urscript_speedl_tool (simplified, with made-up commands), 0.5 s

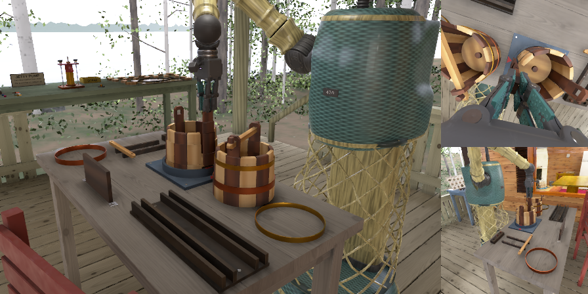R -39 236 1124, 0 100 0, -63 0 78, 9. Base. Camera 1271, 0 32 95, 100 -1 0

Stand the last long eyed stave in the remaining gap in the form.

speedl(in_tool([0.000, 0.023, 0.007, 0.01, 0.00, 0.00]), a=5)
rq_move(254)
set_base([0.000, 0.000, 0.000])
